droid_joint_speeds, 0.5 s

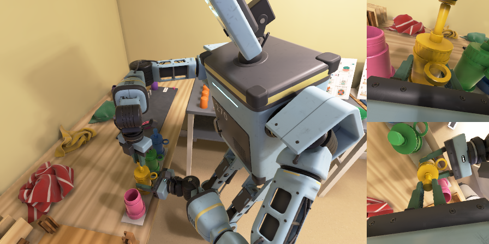R joints 106 15 -91 94 88 -89 38, 453 -10 184, 0 0 -100, -66 75 0, 19. L joints 62 33 -95 110 -46 -46 -83, 452 -10 71, 78 -60 -17, -61 -79 -1, 58. Torso joints 470. Base. Camera 445 464 718, -26 -75 -61, -95 32 1

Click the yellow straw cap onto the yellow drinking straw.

[-0.07, -0.01, -0.04, -0.01, -0.07, 0.05, 0.00, 0.92, 0.00, 0.00, 0.00, 0.00, 0.00, 0.00, 0.00, 0.56, 0.000, 0.000, 0.000, 0.000]
